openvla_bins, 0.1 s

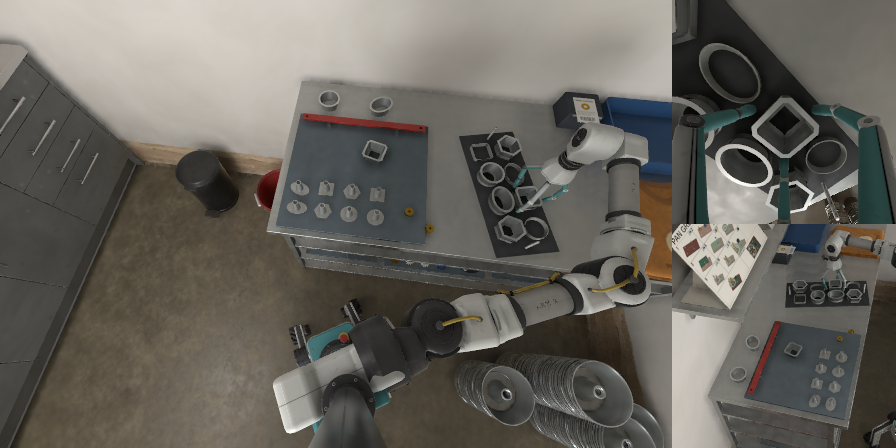R 645 -87 979, 1 41 91, 36 85 -39, 96, tips 0 -55 199, 47 27 200, -46 27 200. Base. Camera 913, -1 -36 -93

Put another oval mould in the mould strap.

128 125 120 128 128 128 140 128 128 128 128 128 128 128 128 128 128 128 128
